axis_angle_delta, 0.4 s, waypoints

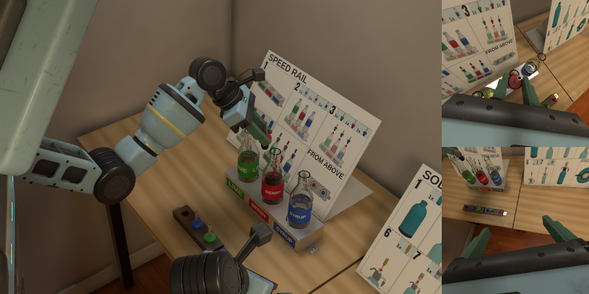R 442 -50 1071, 50 42 -76, 65 -76 0, 110. L 616 372 1012, 59 -27 -76, -41 -91 0, 28. Base. Camera 247 -536 1794, 21 74 -64, 96 -28 0

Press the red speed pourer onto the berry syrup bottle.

right position: 0.0 0.0 0.0
left position: 2.4 -1.0 -0.6; rotation: 0.79 -0.47 0.39 0.1; gripper: 0.0
base: 0.0 0.0 0.0
